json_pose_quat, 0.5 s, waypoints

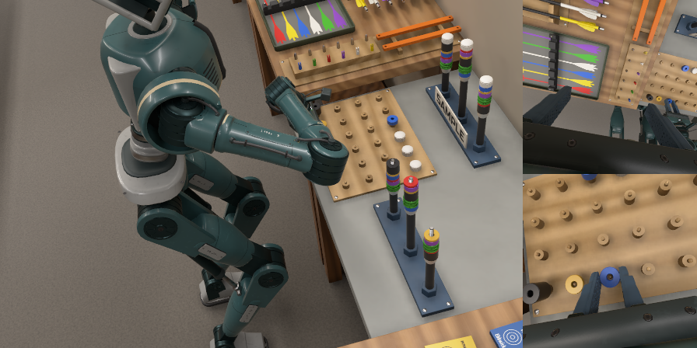R 382 -50 816, 47 2 -88, 0 -100 -2, 28. L 507 303 1176, 0 0 -100, 0 -100 0, 110. Base. Camera 139 -1327 2049, 3 70 -72, 97 -20 -16
{"right": {"position": [0.382, -0.050, 0.816], "rotation": [0.009, -0.970, 0.002, -0.244], "gripper": 0.028}, "left": {"position": [0.507, 0.303, 1.176], "rotation": [0.000, 1.000, 0.001, 0.000], "gripper": 0.110}, "base": [0.000, 0.000, 0.000]}

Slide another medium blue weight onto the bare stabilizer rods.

{"right": {"position": [0.384, -0.084, 0.865], "gripper": 0.017}, "left": {"position": [0.508, 0.303, 1.176]}}
